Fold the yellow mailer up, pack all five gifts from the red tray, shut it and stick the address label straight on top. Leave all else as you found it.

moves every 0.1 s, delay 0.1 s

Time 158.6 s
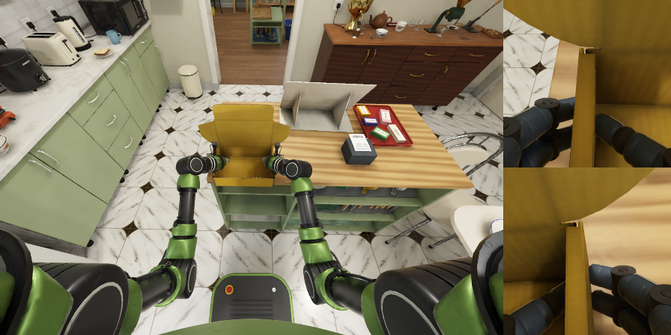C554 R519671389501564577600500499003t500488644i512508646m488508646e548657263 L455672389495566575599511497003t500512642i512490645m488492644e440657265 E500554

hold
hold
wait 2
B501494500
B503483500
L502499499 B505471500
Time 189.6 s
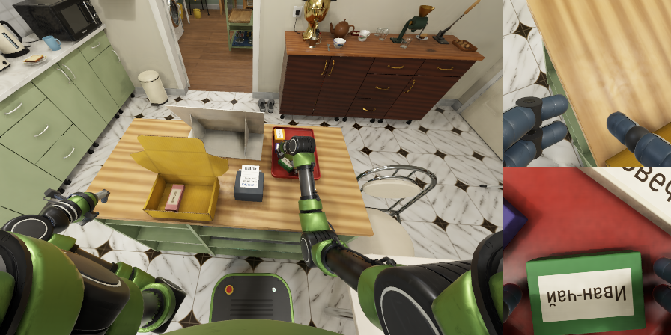C554 R539681388517597514564500423101t500440645i512558647m488559647e547651284 L367644315466585540554483582029t500524646i512477646m488477647e433658250 E500554

Rt500505500i500495500m500496500
Rt500505500i500495500m500496500
Rt500505500i500495500m500496500
Rt500505500i500495500m500496500
Rt500505500i500495500m500496500
Rt500505500i500495500m500496500
Rt500505500i500495500m500495500
Rt500500501i500499500m500495500
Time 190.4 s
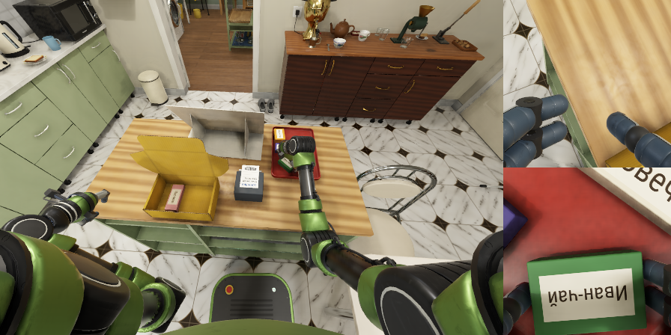C554 R539681388517597514564500423078t500453645i512547647m488548647e547651284 L367644315466585540554483582029t500524646i512477646m488477647e433658250 E500554

Rt500499500i500501500m500495500
Rt500504500i500498500m500499500
Rt500511499i500494500m500496500
Rt500516499i500489500m500492500
Rt500515499i500488500m500490500
Rt500514499i500487500m500488500
Ri500487499m500488499
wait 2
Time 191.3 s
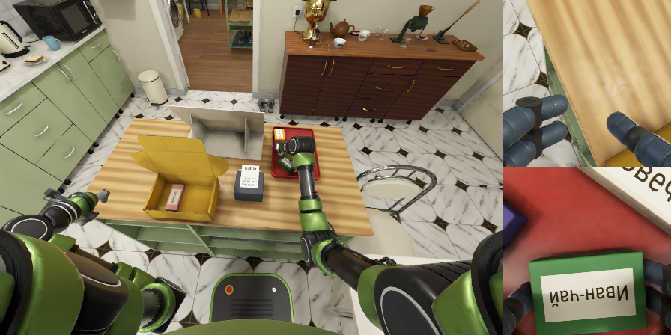C554 R539681388517597514564500423074t500455645i512546647m488546647e547651284 L367644315466585540554483582029t500524646i512477646m488477647e433658250 E500554

R500479499
R500460499
R500446499
R498445496
R489448488500498500500
